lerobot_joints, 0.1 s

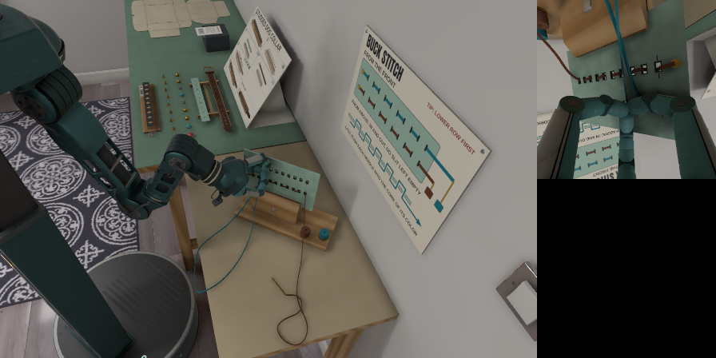R joints 67 17 135 6 -103 -79, 361 -381 185, 88 -28 -38, 46 69 56, 0, tips 0 -6 135, 9 5 138, -7 4 137. Torso joints 579. Base. Camera -194 -753 889, 56 37 -74, 59 -81 4
{"j1.pos": 67.5, "j2.pos": 17.4, "j3.pos": 134.9, "j4.pos": 5.7, "j5.pos": -103.3, "j6.pos": -79.5, "grip.pos": 0, "thumb_x.pos": 0.0, "thumb_y.pos": -6.3, "thumb_z.pos": 135.3, "index_x.pos": 9.3, "index_y.pos": 5.4, "index_z.pos": 138.2, "middle_x.pos": -7.4, "middle_y.pos": 4.3, "middle_z.pos": 136.6, "t1.pos": 578.9, "forward.pos": 0.0, "left.pos": 0.0, "turn_left.pos": 0.0}

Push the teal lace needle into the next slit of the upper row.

{"j1.pos": 66.9, "j2.pos": 18.1, "j3.pos": 135.8, "j4.pos": 5.6, "j5.pos": -104.4, "j6.pos": -78.9, "grip.pos": 0, "thumb_x.pos": 0.0, "thumb_y.pos": -5.0, "thumb_z.pos": 134.8, "index_x.pos": 3.8, "index_y.pos": 1.9, "index_z.pos": 133.7, "middle_x.pos": -3.9, "middle_y.pos": 2.3, "middle_z.pos": 134.6, "t1.pos": 579.3, "forward.pos": 0.1, "left.pos": 0.0, "turn_left.pos": 0.0}
